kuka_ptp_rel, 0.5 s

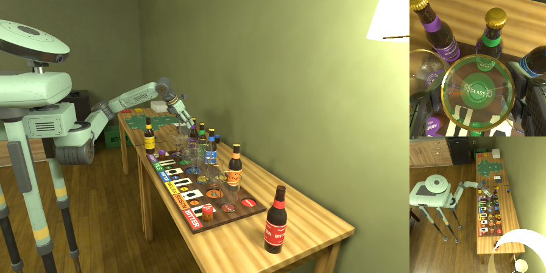R joints -81 100 63 107 98 92 -50, 729 249 252, 50 22 -84, 40 -92 0, 66. Torso joints 594. Base. Camera 446 -971 602, 29 90 -33, 95 -30 2

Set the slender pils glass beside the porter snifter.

PTP_REL {A1 -0.10, A2 -0.48, A3 0.60, A4 0.53, A5 0.55, A6 -0.44, A7 -0.28}
GRIP(55.2)
